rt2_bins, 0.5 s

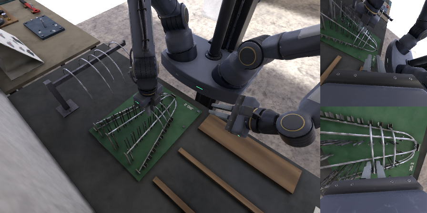R 448 -6 100, 0 1 -100, -100 0 0, 15. L 358 210 211, -7 -86 -51, -87 -20 45, 13. Base. Camera 720 299 684, -43 -40 -81, -66 75 -1

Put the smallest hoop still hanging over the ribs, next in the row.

0 121 112 165 128 128 128 220 128 128 128 128 128 128 225 128 128 128
